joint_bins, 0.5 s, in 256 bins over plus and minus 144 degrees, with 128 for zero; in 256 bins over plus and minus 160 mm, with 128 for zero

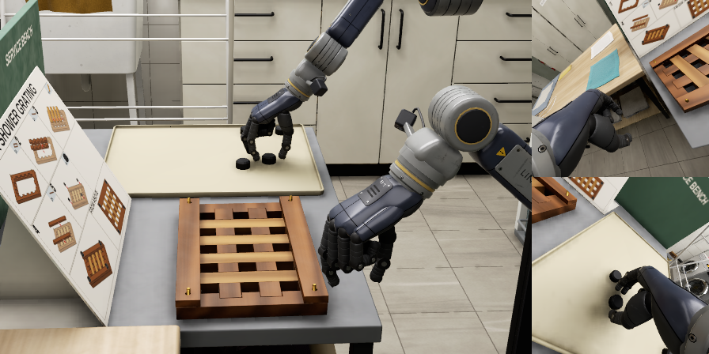R joints 91 92 -134 114 21 -28 78, 370 -380 906, 0 0 -100, 99 -14 0, 39, tips 15 20 125, 24 74 126, 6 74 125, -10 40 66, -21 39 60. L joints 79 34 -63 122 36 -94 6, 420 310 1023, 0 0 -100, -100 0 0, 25, tips 14 -19 125, 15 -75 126, 7 -44 74, -10 -40 66, -21 -39 60. Torso joints 657. Base. Camera 733 1140 1545, -21 -89 -41, -98 22 2

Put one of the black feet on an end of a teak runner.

128 127 128 127 127 128 128 80 128 132 128 128 124 128 128 124 128 128 128 128 128 128 128 128 128 128 128 128 128 128 65 128 128 128 128 128 128 128 128 128 128 128 128 128 128 128 128 128 128 128
